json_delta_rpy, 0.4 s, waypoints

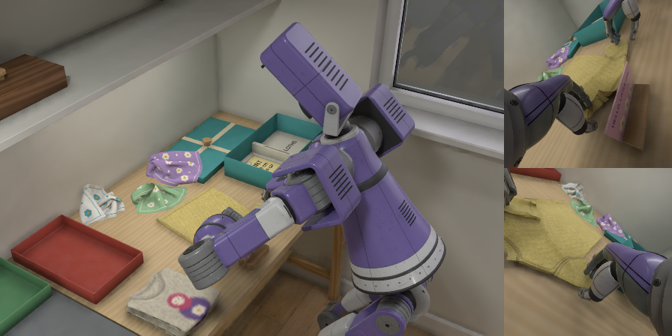R 349 -133 30, 6 0 -100, 100 4 6, 30, tips 15 24 125, 21 69 126, 4 69 126, -13 70 122. L 363 119 30, 3 -3 -100, -72 69 -4, 31, tips 15 -24 124, 21 -69 125, 4 -70 125, -13 -69 121. Base. Camera -459 1295 1281, 44 -70 -55, -85 -53 0

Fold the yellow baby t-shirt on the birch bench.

{"right": {"position": {"x": 11.3, "y": 15.4, "z": 40.8}, "rotation": {"roll": 0.2, "pitch": 3.5, "yaw": 10.9}, "thumb": {"thumb_x": 0.0, "thumb_y": -0.4, "thumb_z": 0.2}, "index": {"index_x": 0.1, "index_y": 0.7, "index_z": 0.1}, "ring": {"ring_x": 0.0, "ring_y": 0.1, "ring_z": 0.0}}, "left": {"position": {"x": 20.6, "y": 11.2, "z": 40.9}, "rotation": {"roll": 1.3, "pitch": 1.4, "yaw": -4.0}, "thumb": {"thumb_x": 0.0, "thumb_y": -0.1, "thumb_z": 0.0}, "index": {"index_x": 0.0, "index_y": -0.2, "index_z": 0.0}, "middle": {"middle_x": 0.5, "middle_y": -0.6, "middle_z": 0.1}, "ring": {"ring_x": 0.0, "ring_y": -0.1, "ring_z": 0.0}}, "base": {"forward": 0.1, "left": -0.1, "turn_left": 0.0}}
